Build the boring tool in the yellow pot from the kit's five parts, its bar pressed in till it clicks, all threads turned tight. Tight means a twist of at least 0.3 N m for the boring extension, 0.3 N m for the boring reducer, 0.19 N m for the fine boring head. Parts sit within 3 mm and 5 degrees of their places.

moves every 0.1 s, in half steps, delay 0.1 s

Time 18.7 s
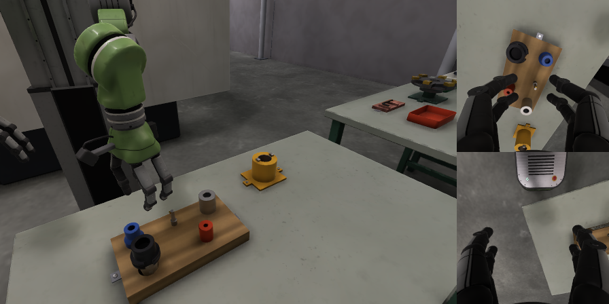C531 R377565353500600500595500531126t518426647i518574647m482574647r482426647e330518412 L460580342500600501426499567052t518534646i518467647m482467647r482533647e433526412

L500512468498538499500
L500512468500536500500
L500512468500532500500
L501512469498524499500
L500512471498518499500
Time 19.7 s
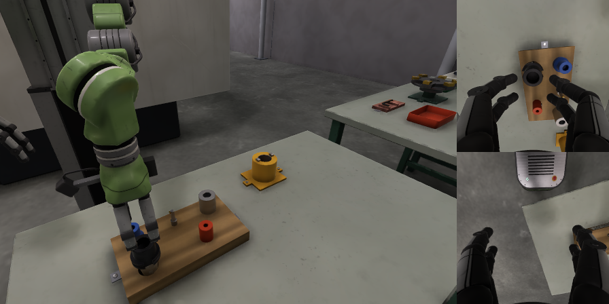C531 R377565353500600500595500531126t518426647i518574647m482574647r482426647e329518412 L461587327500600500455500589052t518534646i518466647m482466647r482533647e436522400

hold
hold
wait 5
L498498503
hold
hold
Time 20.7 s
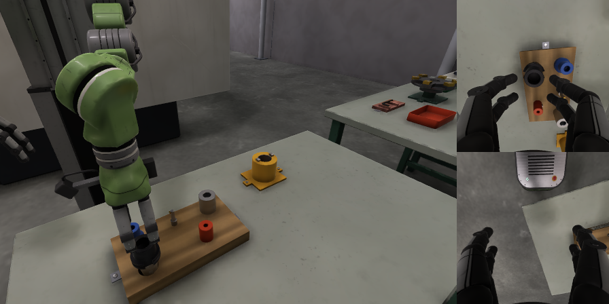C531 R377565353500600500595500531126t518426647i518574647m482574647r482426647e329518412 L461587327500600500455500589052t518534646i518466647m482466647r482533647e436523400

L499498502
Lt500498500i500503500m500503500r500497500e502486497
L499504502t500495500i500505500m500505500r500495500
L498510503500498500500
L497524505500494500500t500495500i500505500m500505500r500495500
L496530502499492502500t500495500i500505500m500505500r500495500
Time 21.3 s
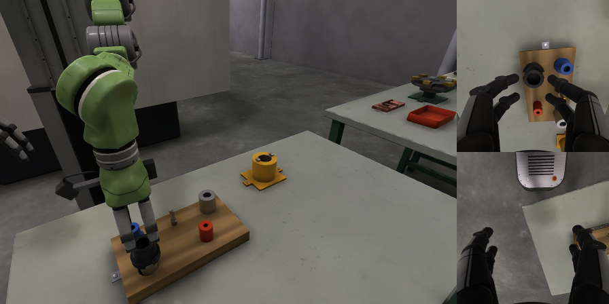C531 R377566353500600500595500531126t518426647i518574647m482574647r482426647e329517412 L461589327500600500454500589044t518530646i518471647m482471647r482529647e436521400

L496540502500494500500t500495500i500505500m500505500r500495500
L498542503500496500500t500495500i500505500m500505500r500495500
L498536503t500495500i500505500m500505500r500495500
L498528503498498499500t500495500i500505500m500505500r500495500
L499516502t500495500i500501500m500505500r500495500
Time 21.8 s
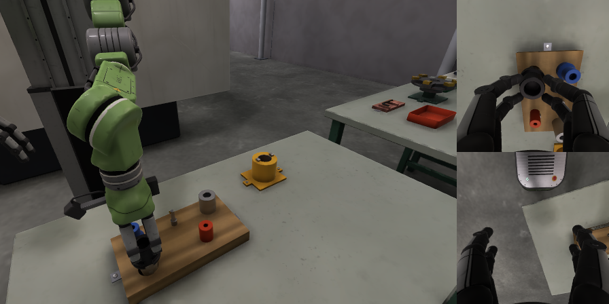C531 R377566353500600500595500531126t518426647i518574647m482574647r482426647e329517412 L460599327500600501450499587029t518522646i518477647m482477647r482523647e436522399

L498510503t500501500i500499500m500501500r500498500
Lt500491497i500515495m500514495r500486495
Lt500481492i500529487m500528487r500472487
Lt500473487i500539479m500538479r500463480
Lm500537481
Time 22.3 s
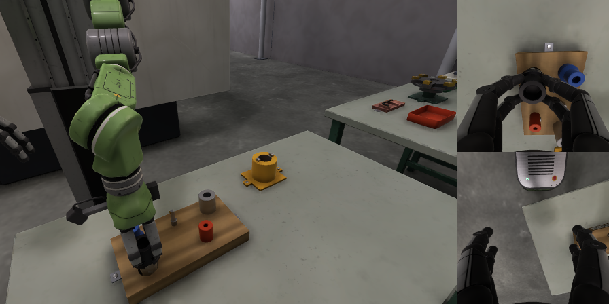C531 R377566353500600500595500531126t518426647i518574647m482574647r482426647e329517412 L460600327500600500450500586024t519519646i518480646m482480646r482519646e436522399

Lt499475488i500536481m500535482r500465482
Lr500466482
hold
hold
L499492502
L499482502
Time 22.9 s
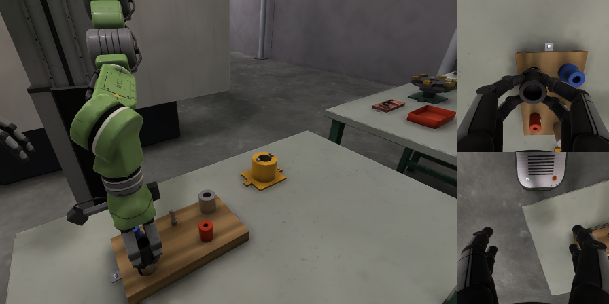C531 R377566353500600500595500531126t518426647i518574647m482574647r482426647e329517412 L460600328500600500450500586023t520519645i518480646m482482645r482518645e436522399

L500470500
L501454498
L500442500
L503440509
L517434526500494500500
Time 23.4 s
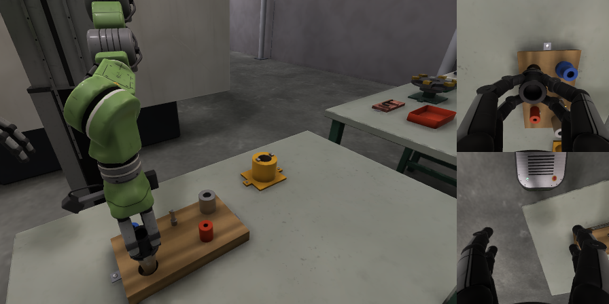C531 R377565353500600500595500531126t518426647i518574647m482574647r482426647e329517412 L460591328500600500450500587023t520519646i518480646m482482645r482518645e435522401

L533438544500486500500
L548448561500476500500
L554462570500470500500
L558468575502466501500
L558472575502462501500
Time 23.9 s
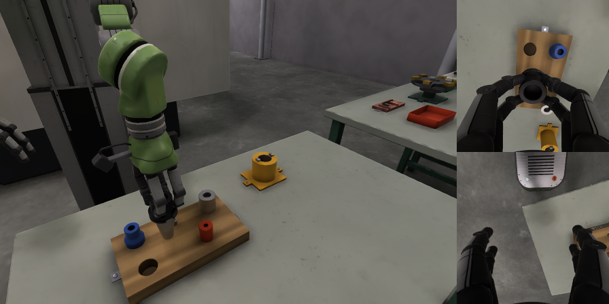C531 R377565353500600500595500531126t518426647i518574647m482574647r482426647e329517412 L471581341500600500435500576023t520519646i518480646m482482645r482518645e437523410

L558476575500460500500e512508539
L557478577500460500500e509510537
L558478578501460498500
L558478578501460498500
L557480577501462498500
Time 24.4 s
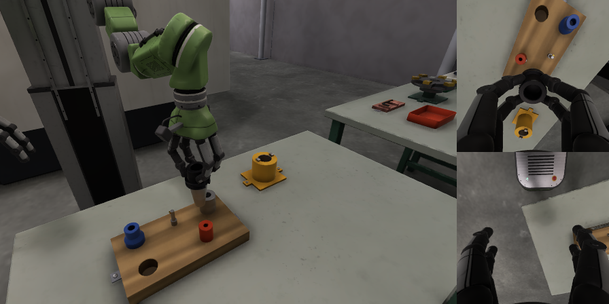C531 R377565353500600500595500531126t518426647i518574647m482574647r482426647e329517412 L488577362500600500411500546023t520519646i518480646m482482645r482518645e440525422

L557480577500462500500i501536481m501533483r501466482
L557480577500460500500i501537481m501533483r501466482
L557480577501460498500i501537481m501533483r501466482
L557480577503462499500i501536481m501534483r501466482
L558478575501462498500i501536481m501534482r501466482
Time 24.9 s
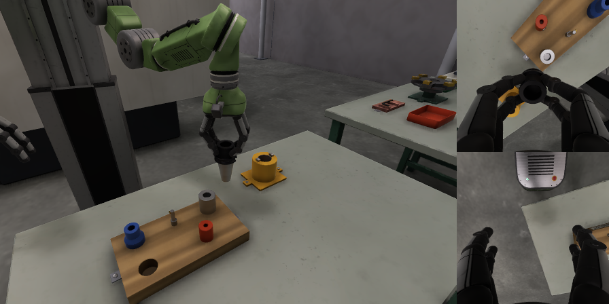C531 R378565354500600500595500531126t518426647i518574647m482574647r482426647e329517412 L503574382500600500401500513023t520519646i518480646m482482645r482518645e443524429

L558480575501460498500i501536481m501534483r501466482
L557482577501460498500i501536481m501534482r501466482
L557486577500460500500i501537480m501534482r501466482
L557488577500462500500i501537480m502534482r501466482
L557498577501462498500i502536481m502534482r502466482
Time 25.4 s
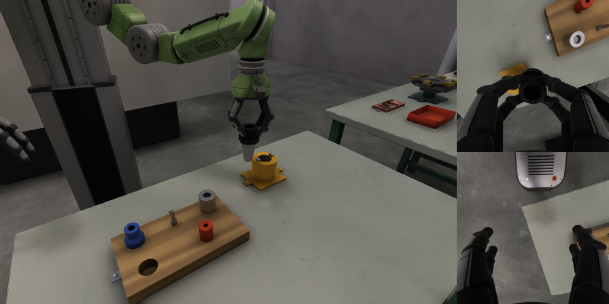C531 R378565354500600500595500531126t518426647i518574647m482574647r482426647e329517412 L519572401499600499402499478023t520519646i518480646m482482646r482518645e449521433

L553508575501462498500i502536481m502534482r502466482
L546526565501464498500i502536481m502534482r502466482
L537542552501466498500i502536481m502534482r502466482
L520552531501474498500i502536481m502534482r502466482
L507552514499482497500i502536481m502534482r502466482
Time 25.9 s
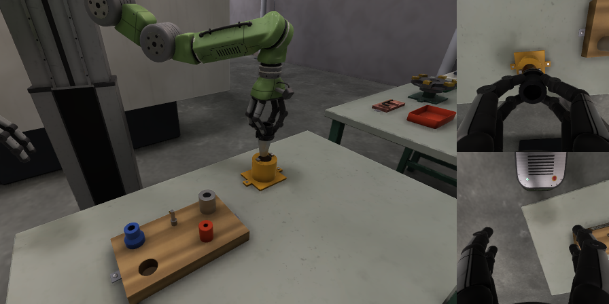C531 R378565354500600500595500531126t518426647i518574647m482574647r482426647e329517412 L530579415499600500413499451023t520519645i518480646m482482646r482518645e455521436

L496542502499490497500i502536481m502534482r502466482
L496530499t498475488i502536481m502534482r502466482
L496514499i502537480m502534482r502466482
L496504499i502536481m502534482r502466482
Li502536481m502534482r502467482
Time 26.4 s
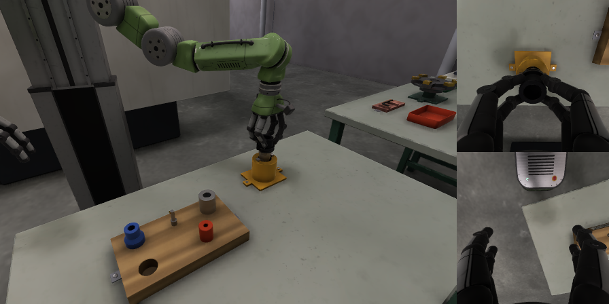C531 R378565353500600500595500531126t518426647i518574647m482574647r482426647e329517412 L530590416500600500416500446023t519519646i518480646m482482646r482518645e456524437

Li502536481m502534482r502467482
Li502537480m502534482r502467482
Li502537480m502534482r502467482
Li502536481m502534482r502467482
Li502536481m502534482r502467482
Li502536481m502534482r502467482
Li502537480m502534482r502467482
Li502537480m502534482r502467482
Li502536481m502534482r502467482
Li502536481m502534482r502467482
L494490501i502536481m502534482r502467482
Li502537480m502534482r502467482
Li502537480m502534482r502467482
